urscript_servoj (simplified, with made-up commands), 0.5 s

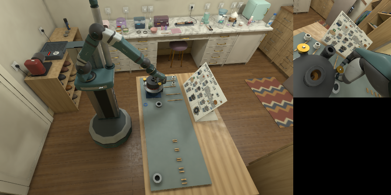R joints -78 27 104 11 0, 172 582 1071, 0 0 -100, 21 98 0, 13, tips 16 28 124, 15 67 126, 7 44 65. Torso joints 720. Base. Camera 985 396 1921, -62 6 -78, 10 99 0
servoj([-1.3543, 0.4771, 1.8233, 0.1935, -0.0006])
rq_move(220)
set_thumb([0.016, 0.028, 0.124])
set_index([0.015, 0.067, 0.126])
set_middle([0.007, 0.044, 0.065])
set_torso([0.720])
set_base([0.000, 0.000, 0.0000])

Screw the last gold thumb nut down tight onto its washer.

servoj([-1.3548, 0.4766, 1.8233, 0.1945, -0.0006])
rq_move(249)
set_thumb([0.001, 0.036, 0.124])
set_index([0.029, 0.059, 0.125])
set_middle([0.007, 0.044, 0.069])
set_base([0.000, 0.000, -0.0004])
